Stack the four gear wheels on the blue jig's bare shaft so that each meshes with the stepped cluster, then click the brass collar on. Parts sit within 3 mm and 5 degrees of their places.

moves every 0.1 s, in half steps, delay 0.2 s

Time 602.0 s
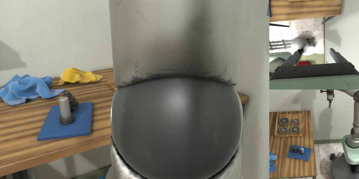C521 R571513383500600500591500542110e519433312

hold
R494506506
R485512518500502500500
R468526536500506500500
R452540554500510500497
R444548565500512500500
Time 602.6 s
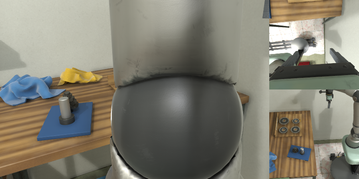C521 R567516387500600500592500540110e518433315

R440550568500512500500
R437550569500512500500
R437550571500512500497
R439550571502510499500
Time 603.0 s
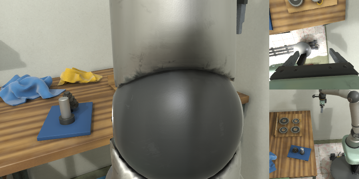C521 R556526400500600499595500532107e517435323

R438552569502510499500
R437550569503512501500
R438550569501512502500
R438552569500512500500
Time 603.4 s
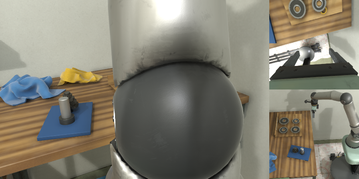C521 R541537415500600500597500524104e513440337

R439552571500512500496
R438550569502512499500
R438550569502510499500
R438552569500510500500
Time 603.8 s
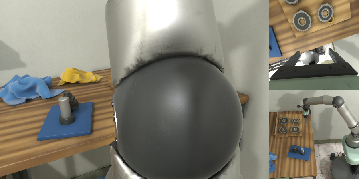C521 R526550433500600499599500513100e506452354

R440556568501512502500
R446556560503510501500
R457552548502508499503
R471544533
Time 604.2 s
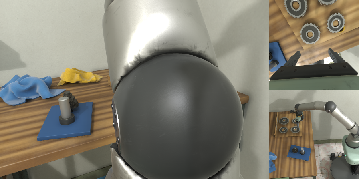C521 R512562447500600499600500505100e500465367

R487532517502502499495
R497518505
hold
hold
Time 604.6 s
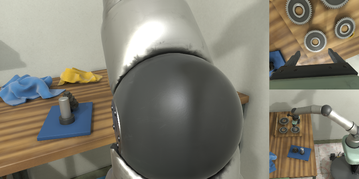C521 R508569452500600500600500502098e498471371

hold
R500500500
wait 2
B500499500
B500490500
B500476500
B500461500
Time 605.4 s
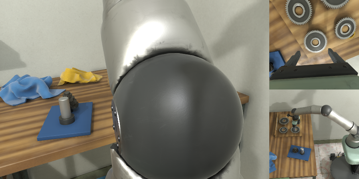C521 R508570452500600500600500502098e498471371

B500451500
B500447500
B500448500
B500454500
